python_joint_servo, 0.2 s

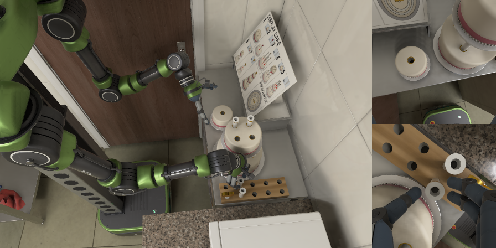R joints -2 12 91 16 -64 133, 631 -205 103, 18 -21 -96, -75 -66 0, 35, tips 0 -26 146, 12 26 146, -12 26 147. L joints -3 -1 121 47 -90 76, 549 95 230, 62 -17 -77, -26 -97 0, 126, tips 0 93 133, 12 -92 135, -12 -92 134. Torso joints 755. Base. Camera 462 -544 1164, -3 51 -86, 99 -7 -8
right.servo_j([-0.036, 0.208, 1.594, 0.272, -1.110, 2.321])
right.gripper.move(0.035)
right.move_thumb(0.000, -0.026, 0.146)
right.move_index(0.012, 0.026, 0.146)
right.move_middle(-0.012, 0.026, 0.147)
left.servo_j([-0.058, -0.015, 2.118, 0.820, -1.564, 1.334])
left.gripper.move(0.126)
left.move_thumb(0.000, 0.093, 0.133)
left.move_index(0.012, -0.092, 0.135)
left.move_middle(-0.012, -0.092, 0.134)
torso.move(0.755)
base.move(0.000, 0.000, 0.000)

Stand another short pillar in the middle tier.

right.servo_j([-0.036, 0.207, 1.593, 0.272, -1.108, 2.321])
right.gripper.move(0.023)
right.move_thumb(0.000, -0.017, 0.146)
right.move_index(0.012, 0.019, 0.147)
right.move_middle(-0.012, 0.017, 0.147)
left.move_index(0.012, -0.093, 0.134)
base.move(0.000, 0.000, -0.001)
